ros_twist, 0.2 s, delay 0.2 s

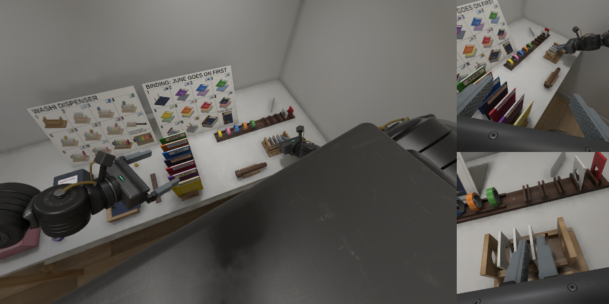R 408 -512 859, 79 -13 -60, -16 -99 -1, 13. L 378 26 1159, 29 -80 -53, -95 -30 -6, 110. Base. Camera 107 -33 1607, 43 -25 -87, -50 -87 0

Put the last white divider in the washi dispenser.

right_twist: {linear: {x: 0.000, y: -0.012, z: 0.124}, angular: {x: 0.00, y: 0.00, z: 0.00}}
right_gripper: {position: 0.026}
left_twist: {linear: {x: 0.000, y: 0.000, z: 0.000}, angular: {x: 0.00, y: 0.00, z: 0.00}}
left_gripper: {position: 0.110}
cmd_vel: {linear: {x: 0.000, y: 0.000}, angular: {z: 0.00}}
